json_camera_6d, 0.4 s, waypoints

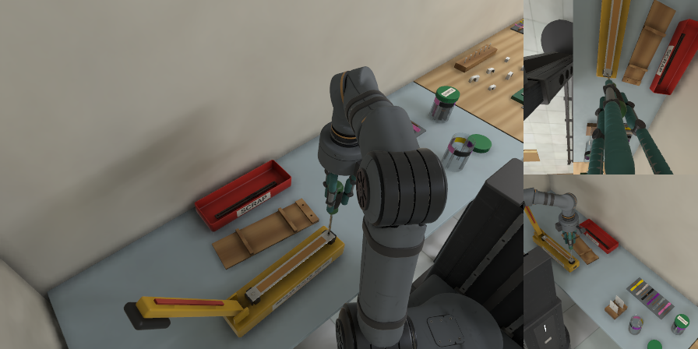R 166 57 870, 3 66 75, -100 1 2, 31. Base. Camera 924, -4 -66 -75
{"arm": {"position": [0.166, 0.057, 0.870], "rotation": [-0.004, 0.755, -0.656, -1.000, 0.015, 0.024], "gripper": 0.031}, "base": [0.000, 0.000, 0.000]}

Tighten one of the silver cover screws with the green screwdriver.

{"arm": {"position": [0.166, 0.053, 0.866], "rotation": [0.446, 0.659, -0.605, -0.894, 0.354, -0.274], "gripper": 0.020}, "base": [-0.001, 0.000, 0.000]}
